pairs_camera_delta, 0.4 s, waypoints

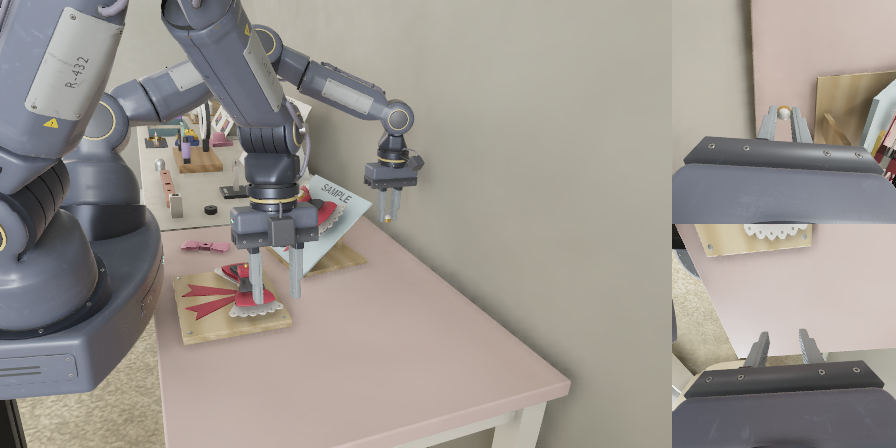R -83 94 674, 0 97 24, 93 -9 37, 42. L 117 -20 1103, -5 93 36, -93 9 -36, 19. Base. Camera 467, 5 -93 -36

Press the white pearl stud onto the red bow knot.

R: position x=+0 y=+0 z=+0 | L: position x=-4 y=-45 z=-23 grip=-19 | base forward=+0 left=+0 turn_left=+0.0
